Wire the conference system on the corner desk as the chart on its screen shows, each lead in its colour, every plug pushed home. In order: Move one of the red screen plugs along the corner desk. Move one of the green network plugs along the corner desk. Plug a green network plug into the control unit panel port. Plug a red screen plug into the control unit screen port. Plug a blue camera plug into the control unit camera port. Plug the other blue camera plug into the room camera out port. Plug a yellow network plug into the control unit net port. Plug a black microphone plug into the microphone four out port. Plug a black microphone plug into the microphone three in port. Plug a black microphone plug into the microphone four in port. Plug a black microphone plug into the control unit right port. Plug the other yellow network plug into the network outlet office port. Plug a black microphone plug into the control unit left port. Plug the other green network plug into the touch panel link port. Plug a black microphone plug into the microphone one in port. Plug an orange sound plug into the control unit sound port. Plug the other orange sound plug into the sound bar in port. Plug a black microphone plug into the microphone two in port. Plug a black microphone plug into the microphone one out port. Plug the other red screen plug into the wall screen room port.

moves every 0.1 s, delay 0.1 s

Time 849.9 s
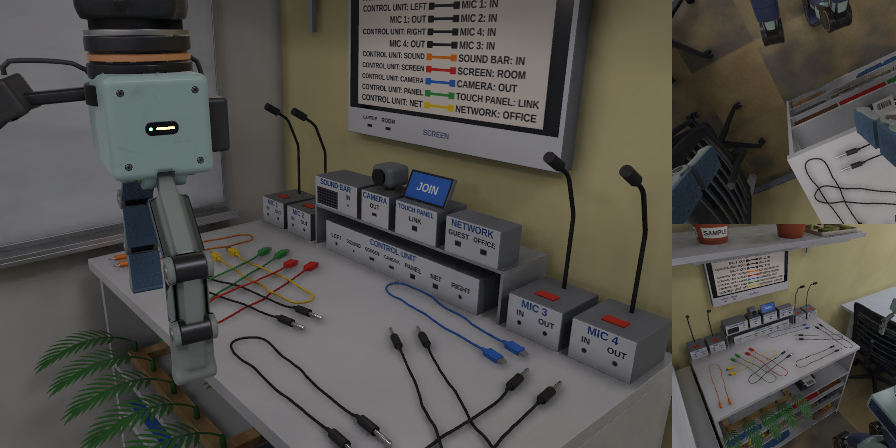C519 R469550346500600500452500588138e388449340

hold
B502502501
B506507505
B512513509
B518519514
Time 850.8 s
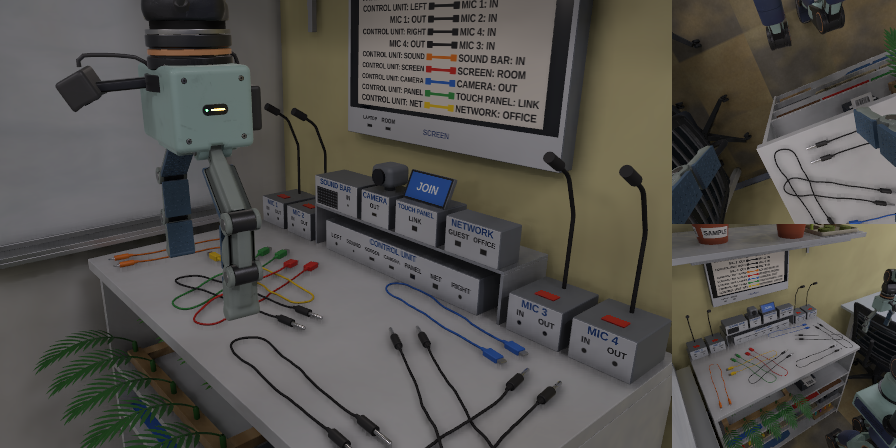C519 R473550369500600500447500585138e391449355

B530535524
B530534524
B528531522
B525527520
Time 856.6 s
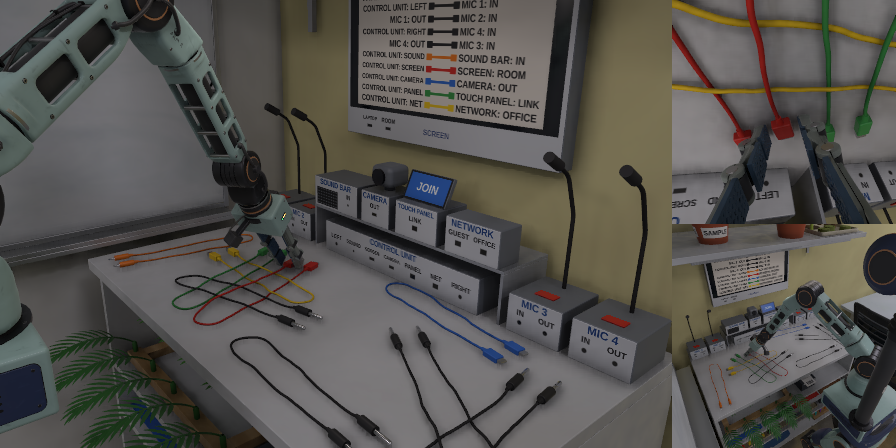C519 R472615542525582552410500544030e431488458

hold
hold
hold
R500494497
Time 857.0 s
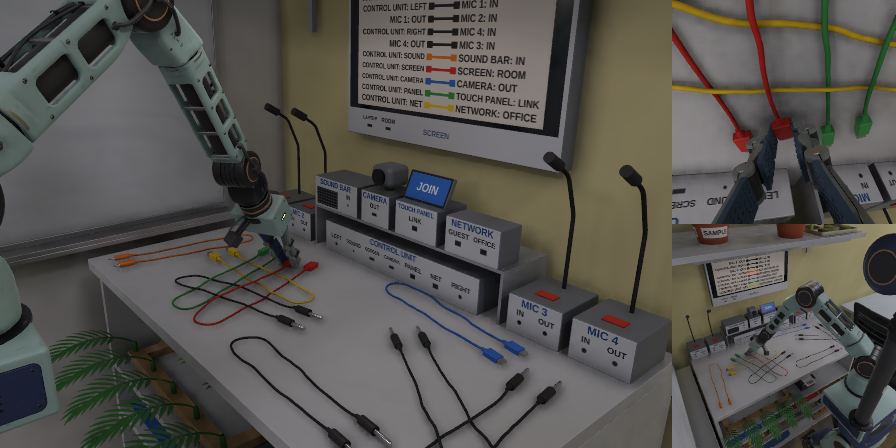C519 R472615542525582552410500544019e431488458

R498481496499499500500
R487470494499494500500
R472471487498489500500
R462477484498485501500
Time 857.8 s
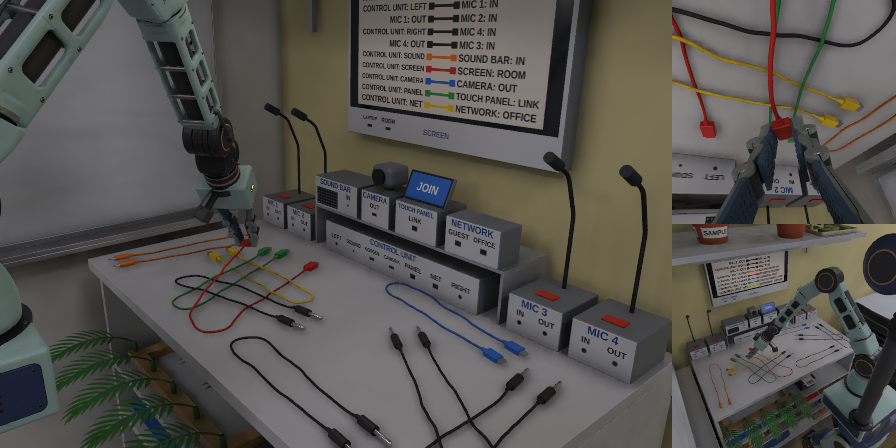C519 R450598531507583555401501511019e434473440

R452496485500479501500
R452500486500478501500
R452505488500478501500
R453511490500478501500
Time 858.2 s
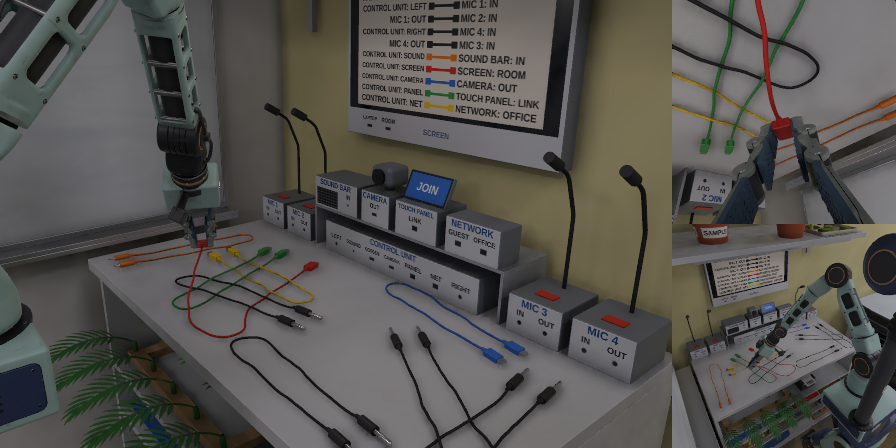C519 R429597524490583555402501479019e440470431

R452516491500477501500
R455520492500478501500
R458524493501480502500
R468526495501485502500
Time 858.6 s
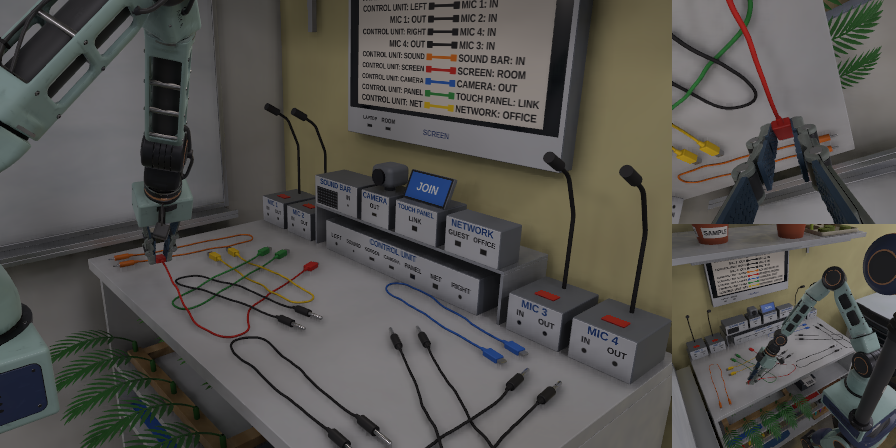C519 R409604520472583548414501448019e448477433

R484525497501492501500
R495518499
R499508500500499500500
hold
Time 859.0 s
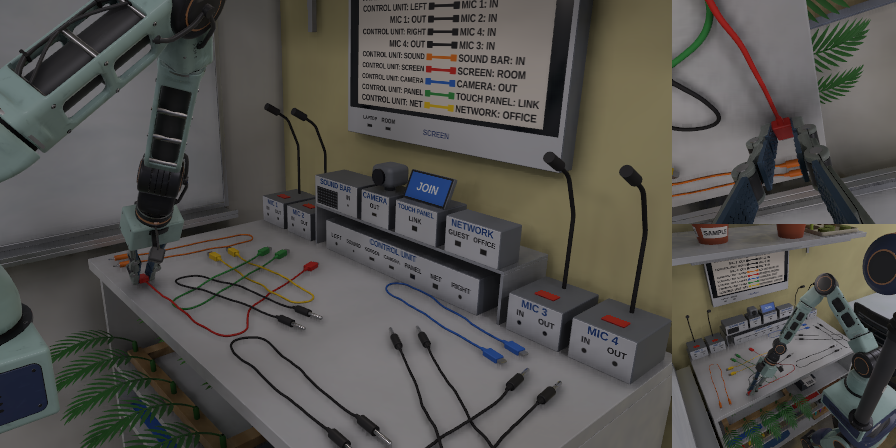C519 R402613519465582546420500440019e452487440

hold
hold
R500501499
R500503499500501500500
R500504500
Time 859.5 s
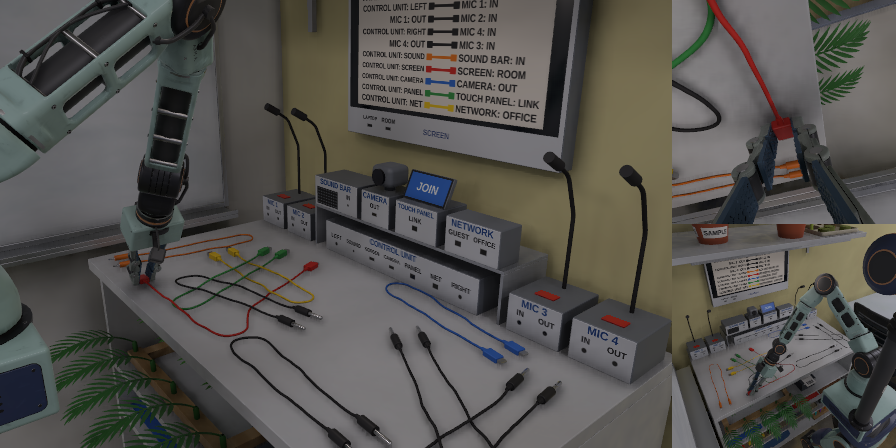C519 R402613519465582546421500439019e452487440

R500504500
R500500500
hold
hold
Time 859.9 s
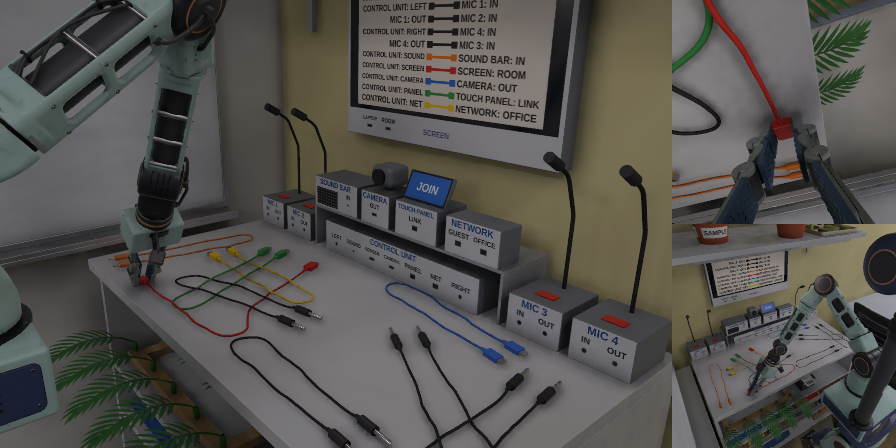C519 R402614519465582546420500440019e452487440

hold
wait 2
R500500500500500500517
hold
hold
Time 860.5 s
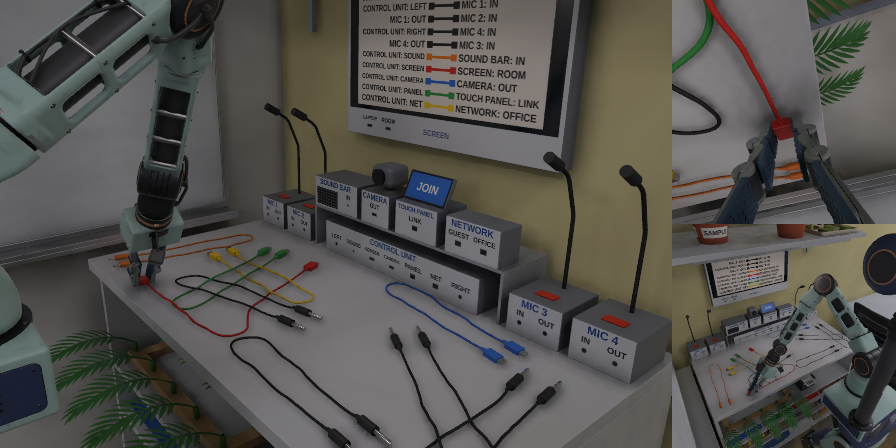C519 R402614519466582546420500440019e452487440

hold
hold
hold
R501495501499501500500
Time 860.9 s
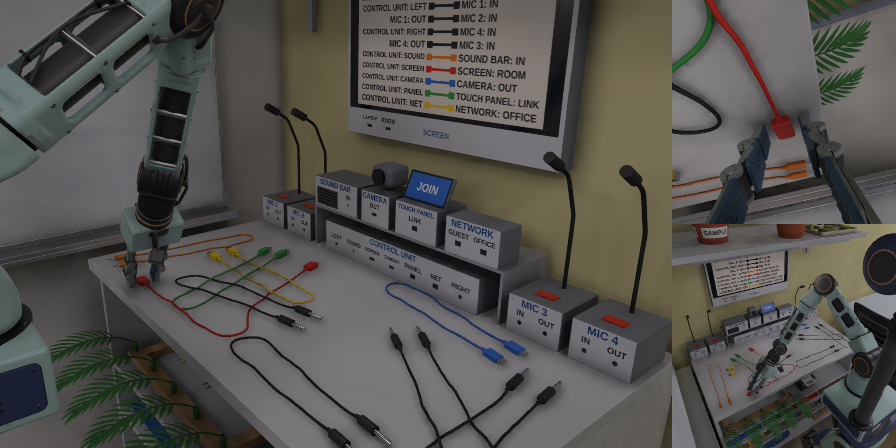C519 R402614519466582546420500440036e452487440

R503483502499502500500
R511475508499506499500
R524478516496514499500
R532485524495520499500
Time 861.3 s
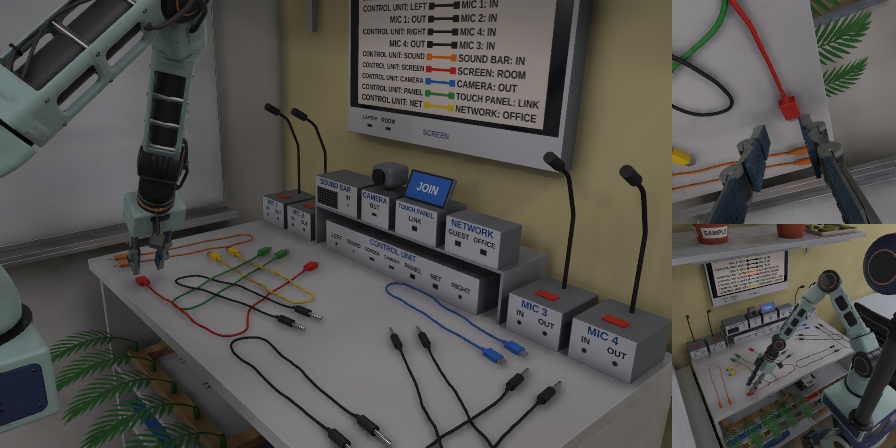C519 R406606521470583547416500446036e450482437

R536492525496522498500
R537494526497523498500
R538495527498524498500
R539496526499525498500
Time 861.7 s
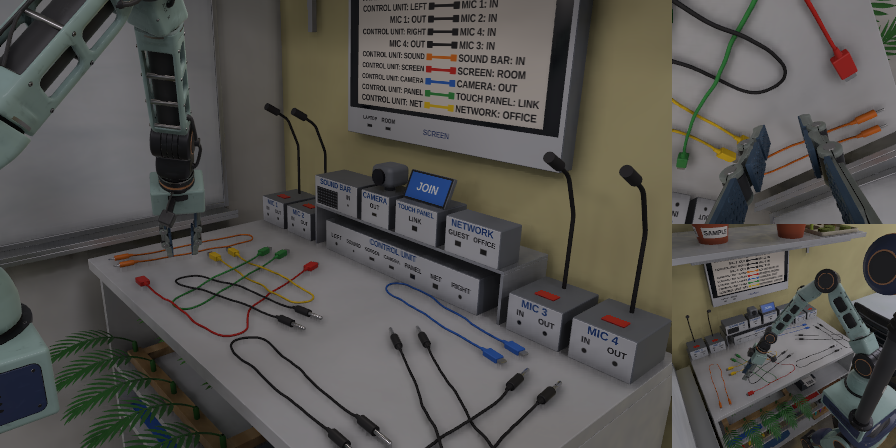C519 R421603533487587548403498477036e439476441

R538496526500524498500
R537495526502523497500
R537496526503524497500
R536496525504523498500
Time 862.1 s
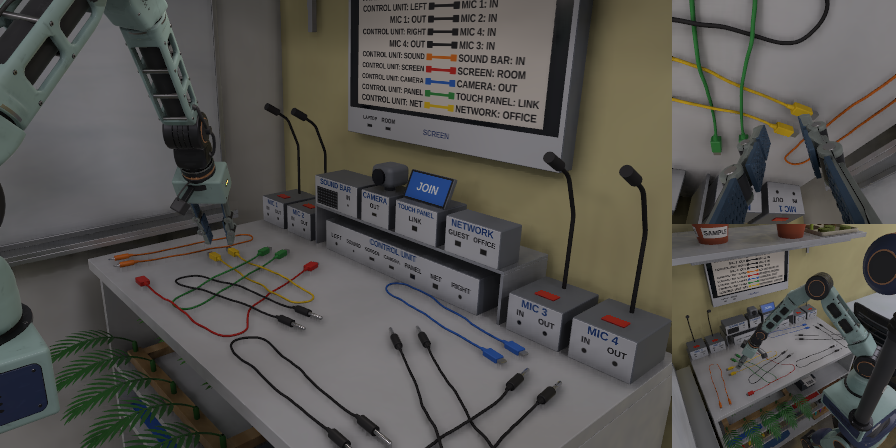C519 R438601544507586550401501513036e426476450

R535497524505522498500
R530497520505518498500
R520498515504513498500
R514499509503509498500
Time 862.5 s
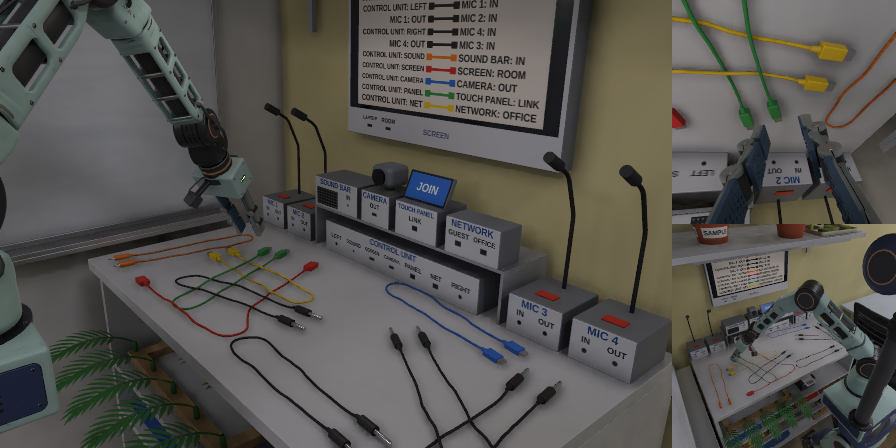C519 R451600554523583550409500541036e414481458

R506500504
hold
hold
hold
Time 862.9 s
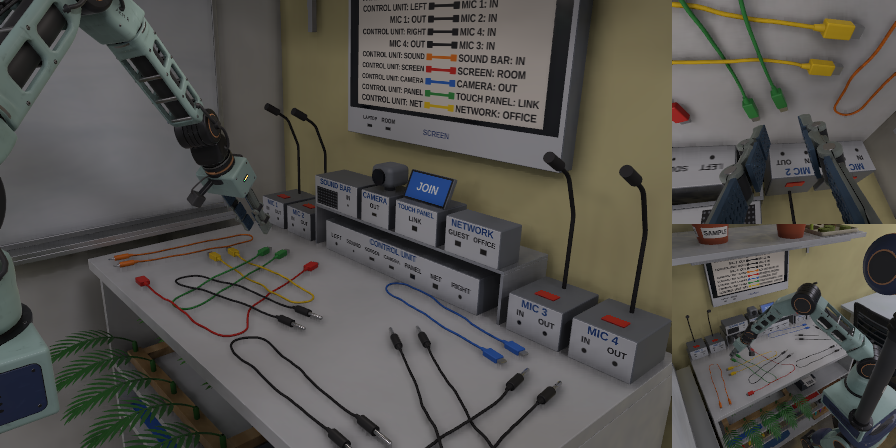C519 R454600556527582551411500546036e410483461

hold
hold
R500501500
hold
hold
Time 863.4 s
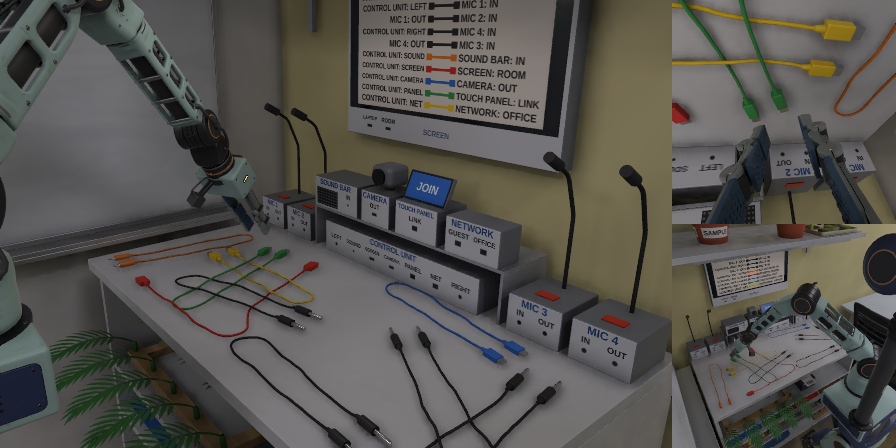C519 R454600556527582551411500546036e410483461

hold
R503515504500497500500
R506529508500495500500
R507533507500496501500
R503526505
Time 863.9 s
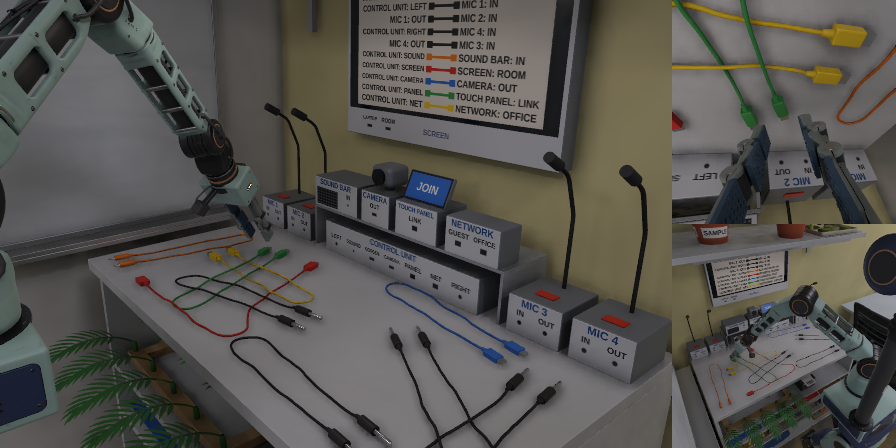C519 R455607557525582551410501543036e414487464

R501517502501499500500
R500510501
R500505499
R500503499
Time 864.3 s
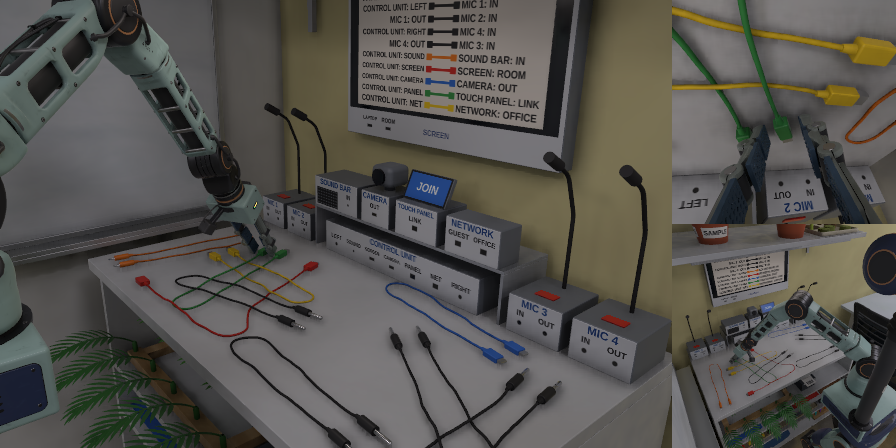C519 R456615559523582553409500541036e417493467

hold
hold
R500503499499500500490
R500503499499500500490
R500503499499500500490
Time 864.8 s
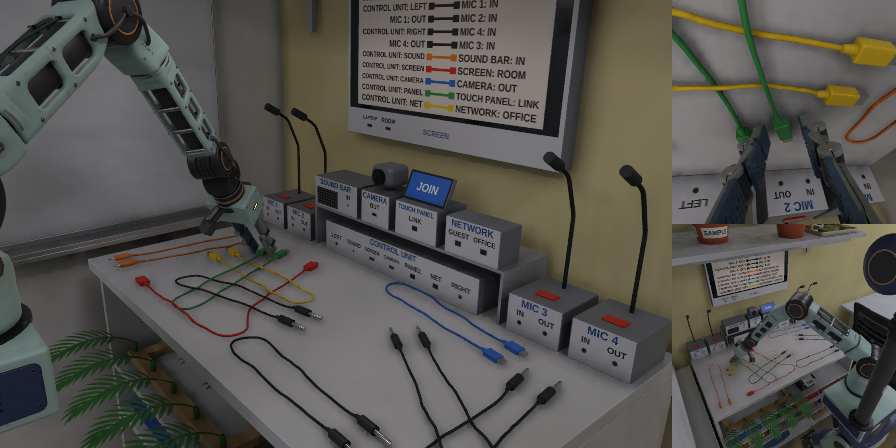C519 R456615559523582553409500541035e417493467

R502503498499500500473
hold
hold
hold
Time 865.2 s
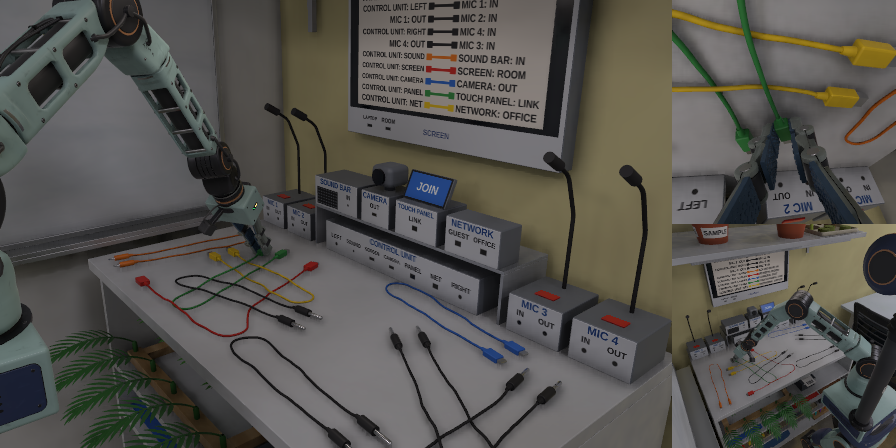C519 R456615559523582553409499541015e417493467

hold
R500495499
R499482497
R490473496499495500500
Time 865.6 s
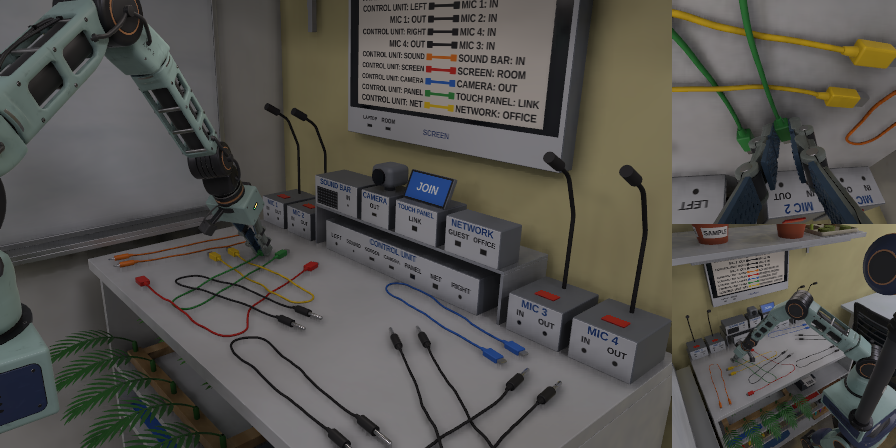C519 R456614559523582552409500541014e417493467

R477475492498486501500
R469482491498480501500
R465489491498478501500
R464496491499477501500
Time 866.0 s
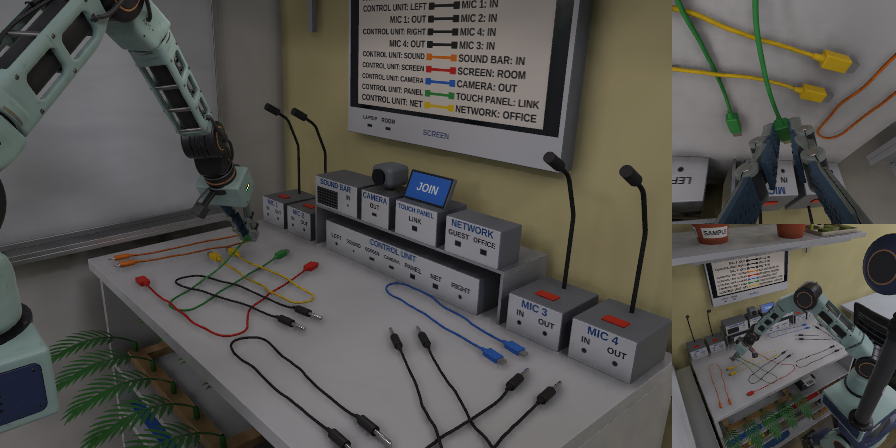C519 R447604556514583554403500524014e423484458

R465499491500477501500
R468500490501477501500
R469502488500477501500
R472504485500477501500
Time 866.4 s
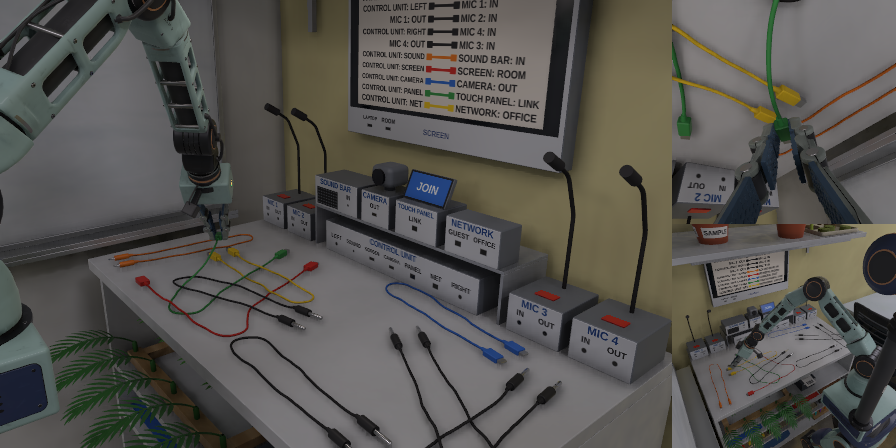C519 R432603551495583555400501490014e436483450

R474506484501477501500
R477510483501477501500
R479515483501478501500
R484519487501484502500
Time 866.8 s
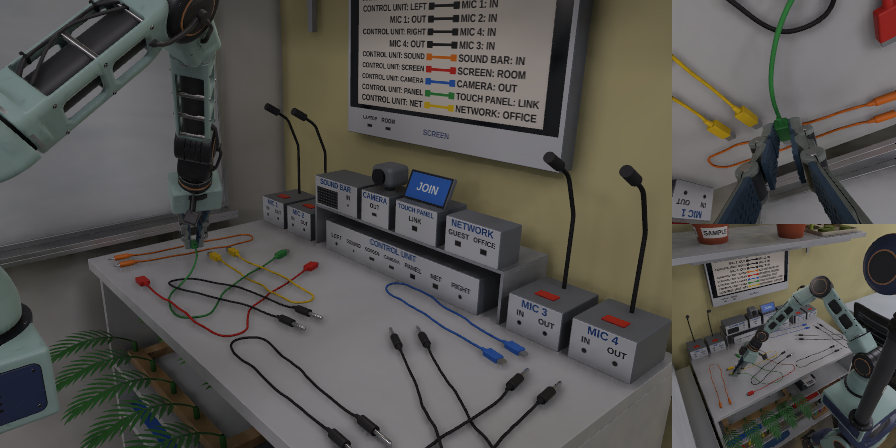C519 R421605544477583551410501457014e451489444

R492521493500492502500
R498517498
hold
R500501500
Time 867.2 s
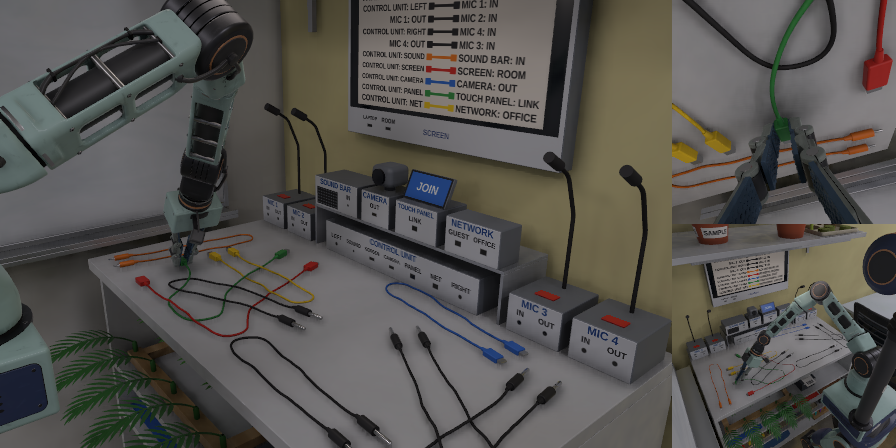C519 R416613541467582547417499444014e459499443

R500500500500500499500
hold
hold
hold
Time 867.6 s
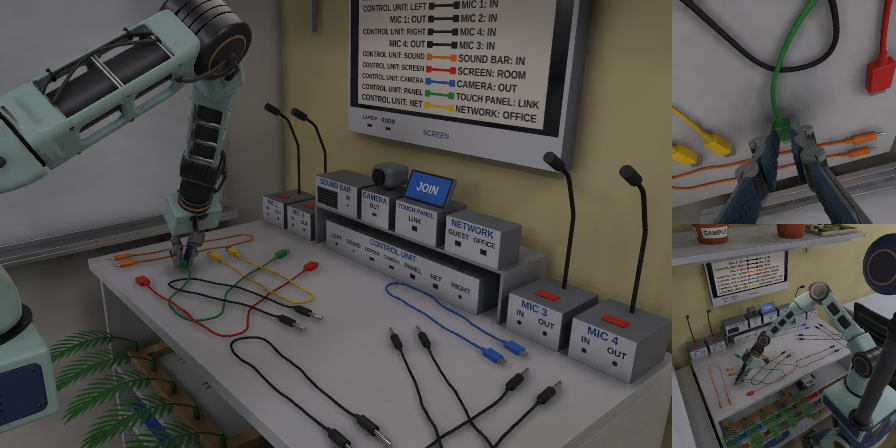C519 R416613541468582547417500444014e459499444

R500501499
R501503499
R501504500
R501505500
R500500500500500500500
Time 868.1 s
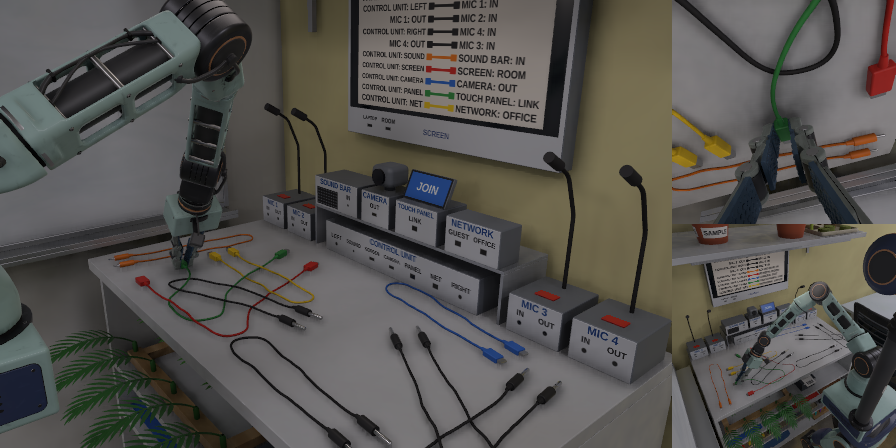C519 R416614541468582547417500444014e459500444

hold
hold
hold
hold
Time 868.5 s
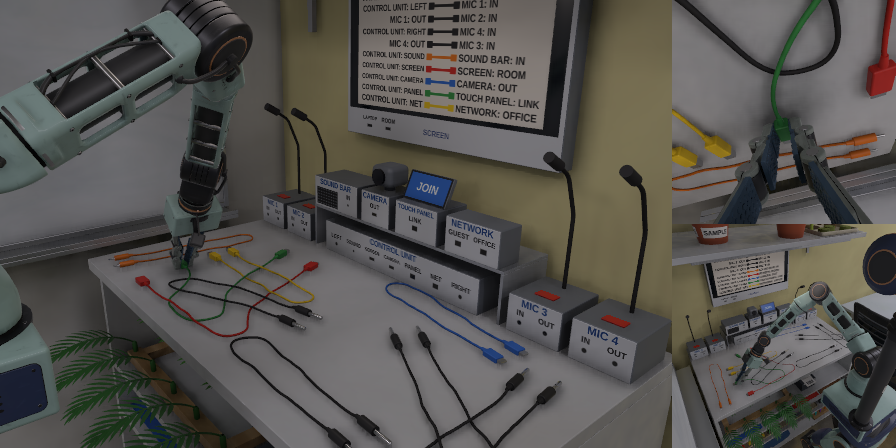C519 R416614541468582547417500444014e459500444

hold
R500500500500500500522
hold
hold
hold
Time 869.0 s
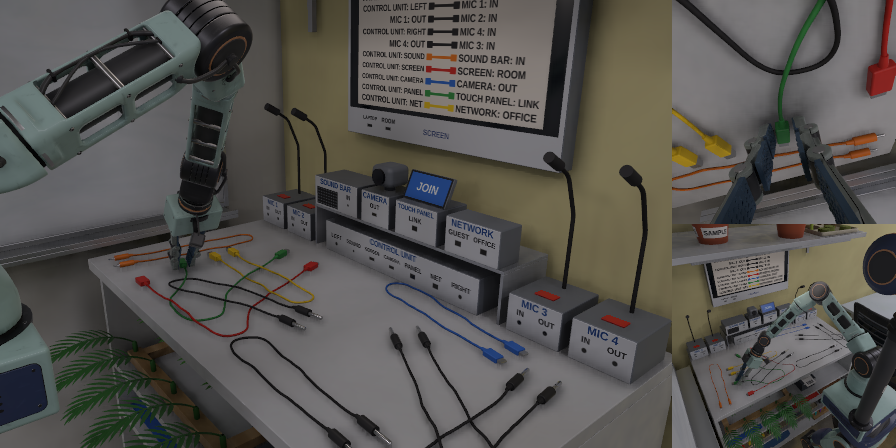C519 R417614541468582548417500444029e459499444

R500501500
hold
R501494500
R504481501499502500500
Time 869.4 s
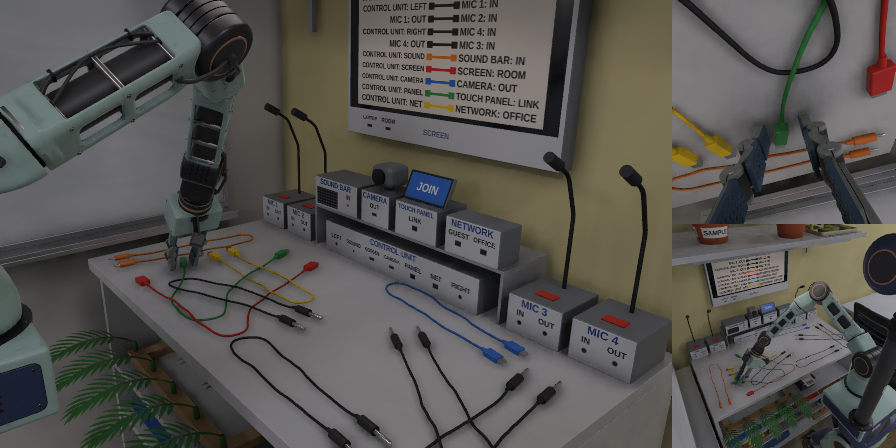C519 R417614541468582547417500444036e459500444

R513473503498508499500
R526476506497516499500
R535484509496522499500
R539491510496524498500
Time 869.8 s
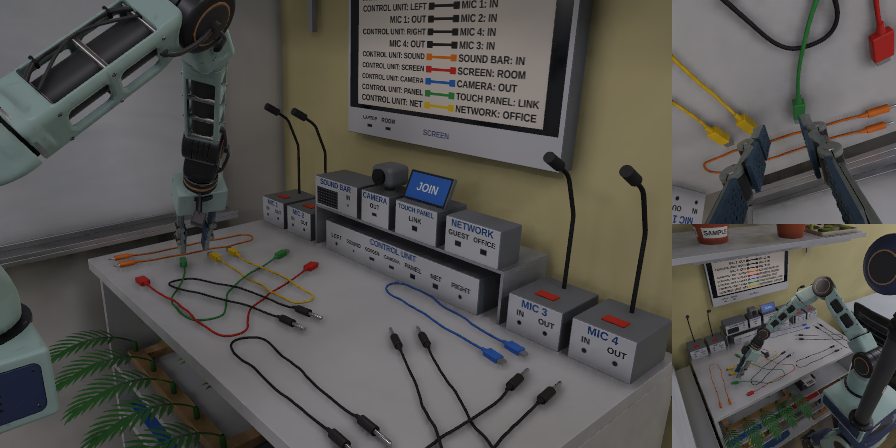C519 R425604542477584549409499459036e454491442

R540493510497526498500
R540495509499526498500
R540495509501526498500
R540495510502526498500
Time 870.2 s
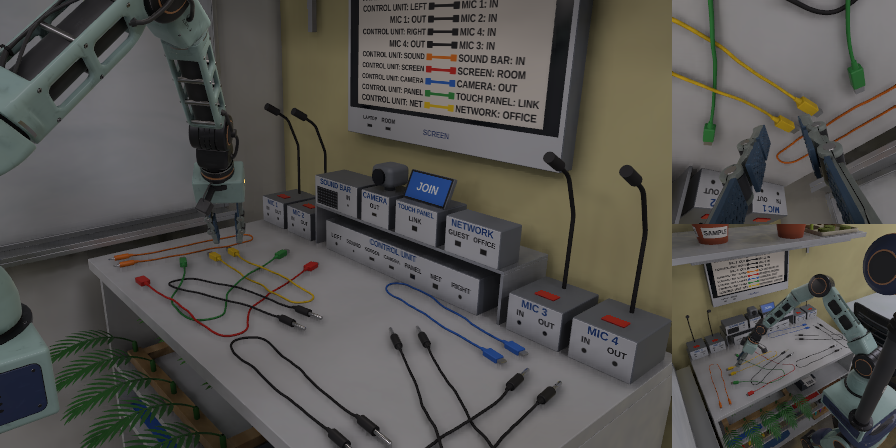C519 R442602547498586551400500496036e442483446

R539495510503525498500
R537496509504523498500
R532496507504520498500
R523497505503515499500
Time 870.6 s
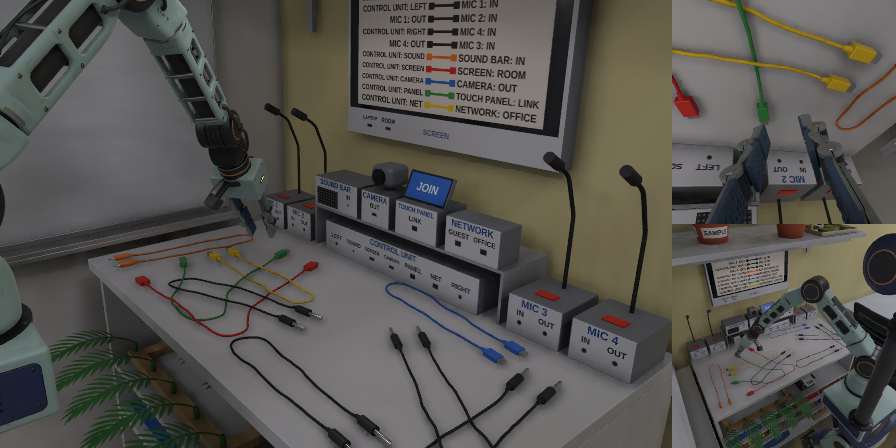C519 R459600551518584552405500532036e428481453

R514498504503509499500
R506500501501504499500
hold
R500501500
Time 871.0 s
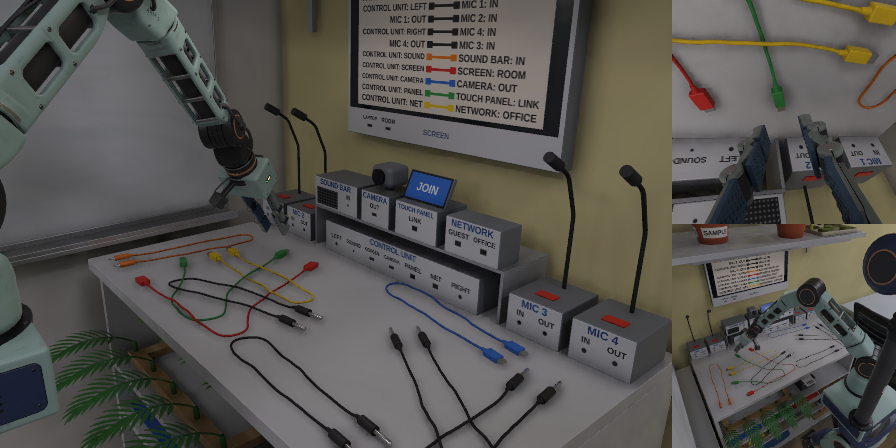C519 R464599552524582552410499543036e423482456

hold
R501504501500501500500
R502512503500502499500
R502521506500503499500
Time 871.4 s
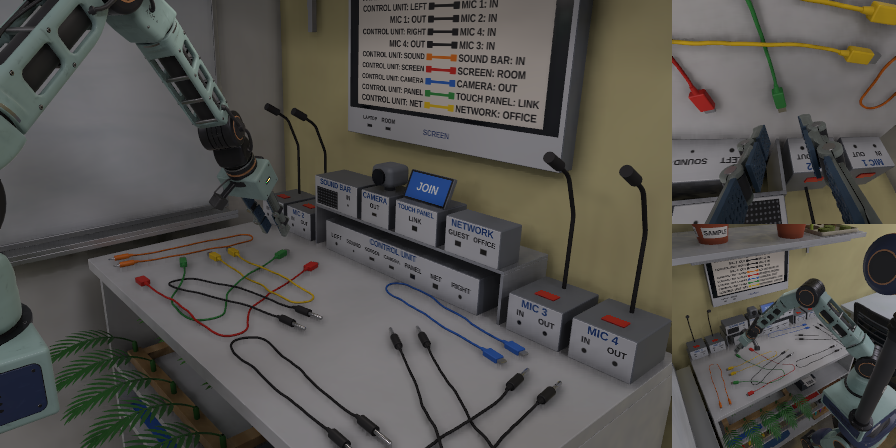C519 R465600552525582551410500544036e422482457

R502526507500504500500
R503525505501503500500
R502520503
R501514501
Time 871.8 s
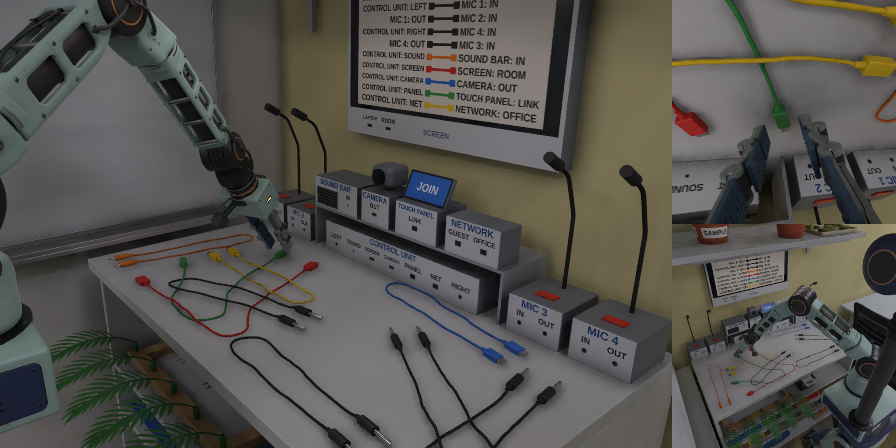C519 R466611555528582550412500548036e420490464

R500510501
R500507500
R500503500
R500503500
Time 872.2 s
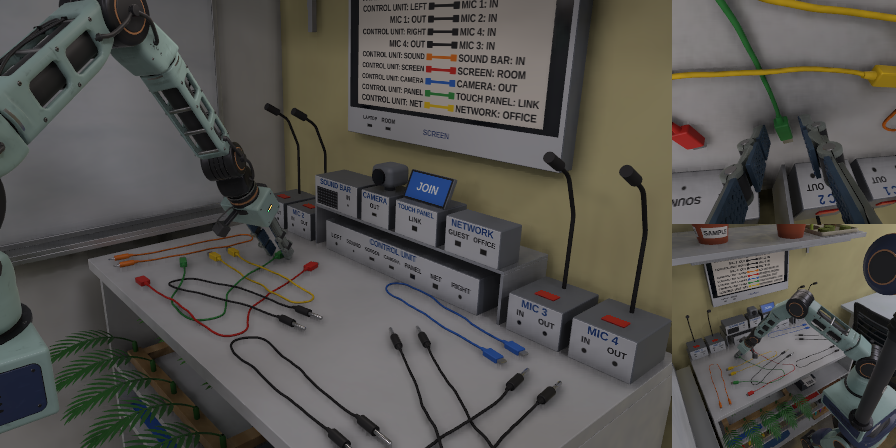C519 R466615555528581551412500548036e420493466

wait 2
R500503500499500500490
R500503500499500500490
R500503500499500499465
hold
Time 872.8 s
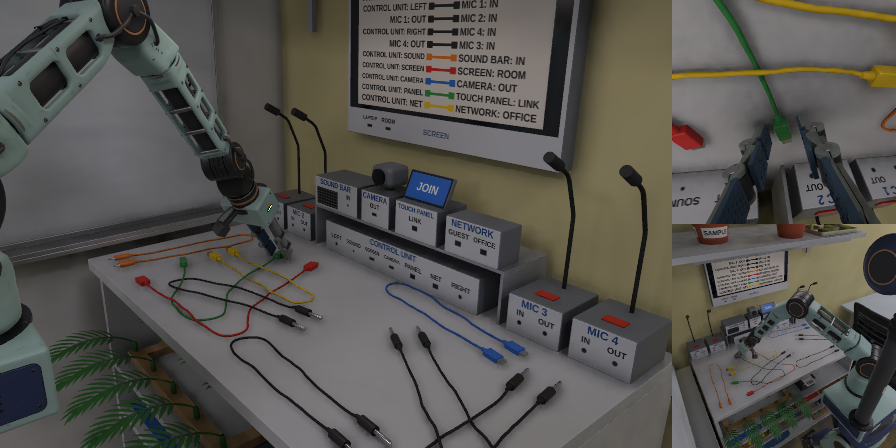C519 R465615556527582551412500548028e420493466

hold
hold
R501496497500501500500
R502482495
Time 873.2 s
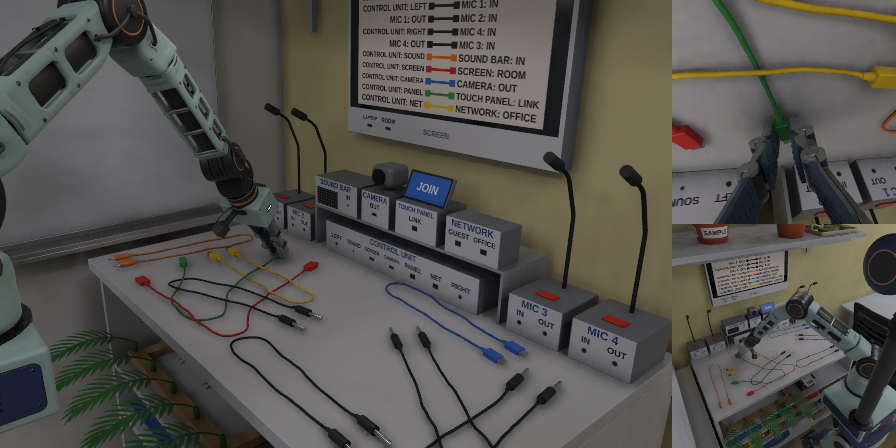C519 R466615556528581551412501548014e419494467

R509471489500502500500
R523475475499505501500
R536484465499507501500
R542493462499508501500
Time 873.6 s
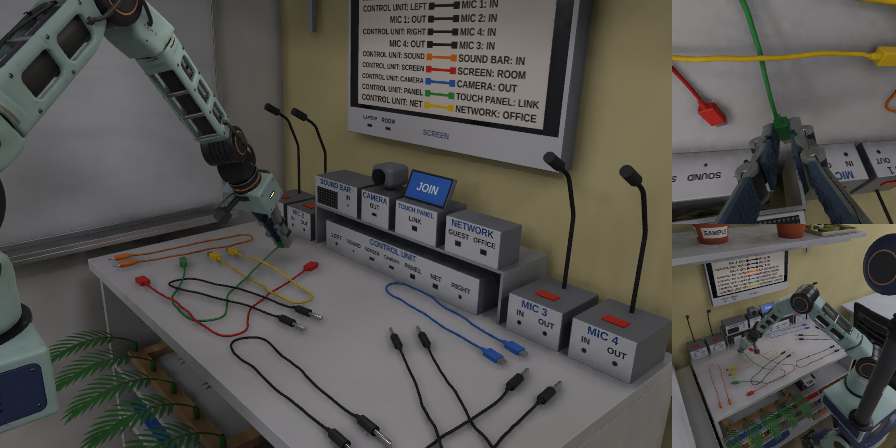C519 R471606549530582549415501552014e420486461

R543498461499509501500
R544499460500509500500
R543499461500508500500
R544499460499509500500
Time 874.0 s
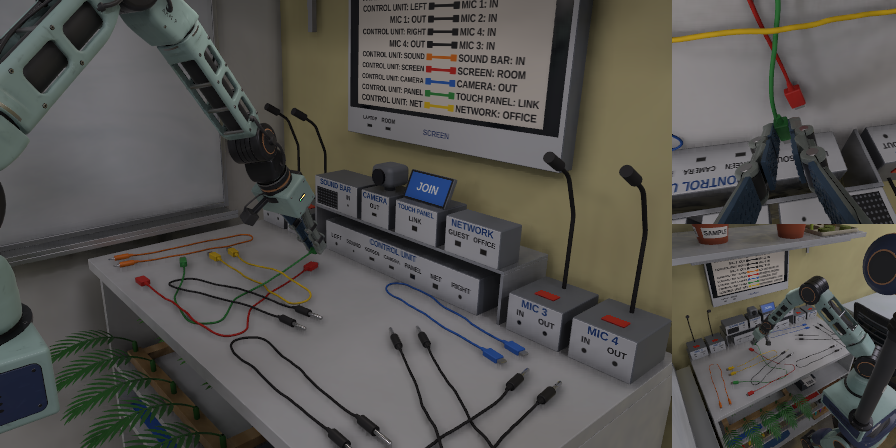C519 R489604533535582545422500562014e429482453

R545499461500509500500
R544500461500509499500
R543504465500508499500
R542509472500507499500
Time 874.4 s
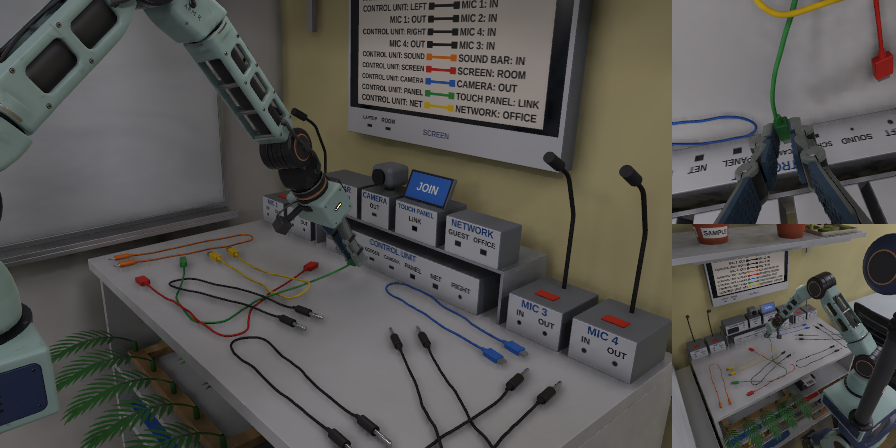C519 R509603516541582539431500572014e439481446

R537514482500506499500
R525516496
R512513505
R504507504
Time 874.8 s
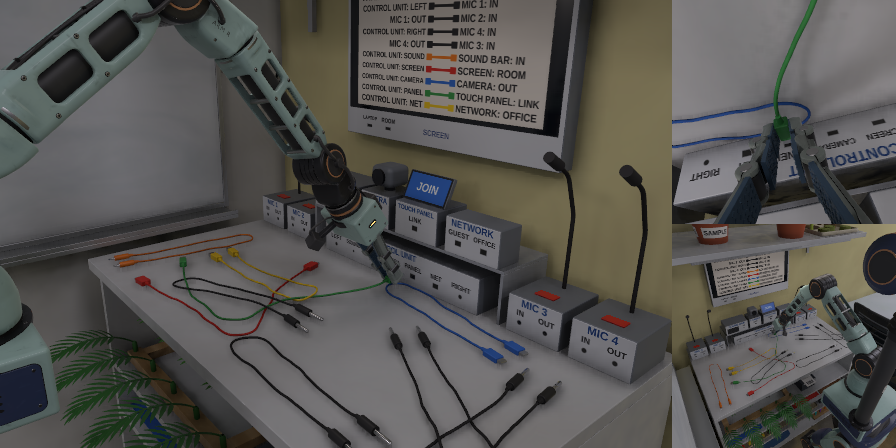C519 R525609508545582536437500578014e448487445

hold
R500499500
hold
hold
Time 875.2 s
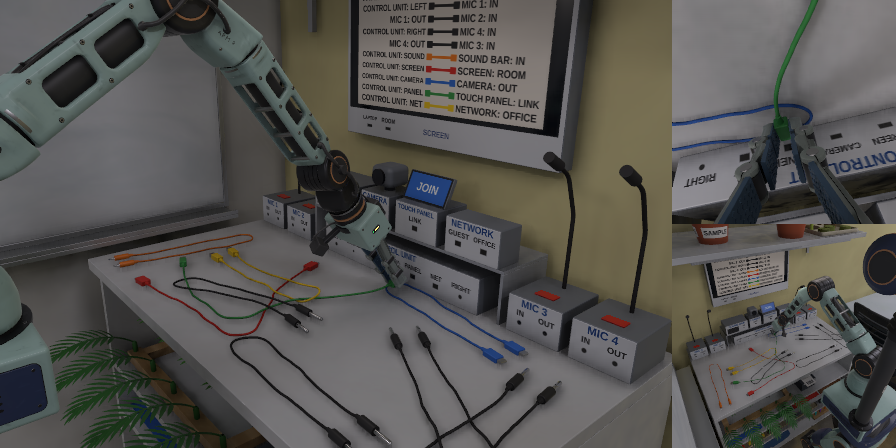C519 R526611509545582536437501578014e448489446

hold
R500499500
hold
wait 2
R501500501501500500500
